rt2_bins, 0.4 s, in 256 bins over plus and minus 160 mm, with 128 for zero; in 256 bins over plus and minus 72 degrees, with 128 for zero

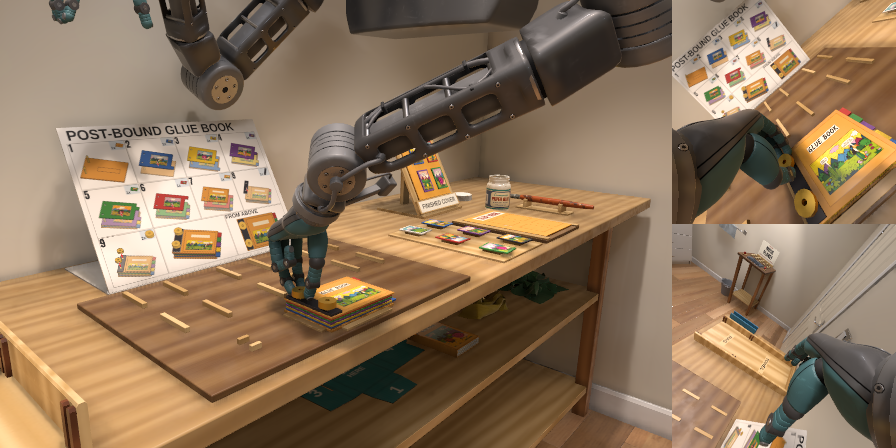R 506 -214 432, 0 0 -100, 100 0 0, 96, tips 15 -12 123, 21 106 124, 4 106 125, -13 107 122. L 379 54 51, 1 1 -100, 17 98 1, 17, tips 16 -31 124, 24 -63 124, 6 -64 125, -10 -42 56. Base. Camera 883 596 333, -71 -67 -24, -69 73 0

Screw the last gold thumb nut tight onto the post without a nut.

0 128 128 128 128 128 128 0 128 128 128 128 128 128 128 128 128 128 128 128 129 128 128 128 128 54 248 128 128 128 128 128 128 128 128 128 128 128 128 128 128 128
